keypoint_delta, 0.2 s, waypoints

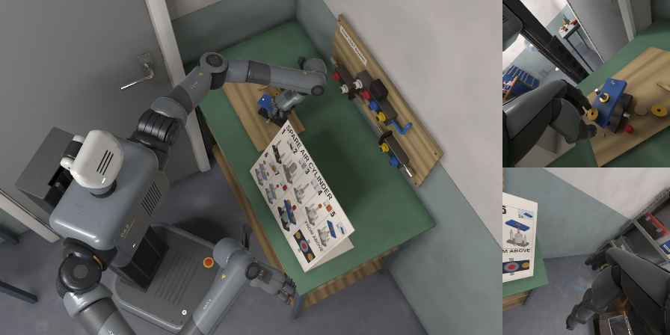R 4 1449 291, 0 100 0, 91 0 -41, 96, tips 17 -13 122, 29 106 124, 6 107 125, -18 107 121. L 59 1636 949, 1 100 0, 90 -1 43, 29, tips 16 -24 124, 26 -69 125, 6 -69 125, -13 -41 67. Camera 1745, -3 91 40, 100 4 0

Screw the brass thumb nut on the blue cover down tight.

R500500500 L500491500504500503496501498t500500500i500498500m500498500r500500499
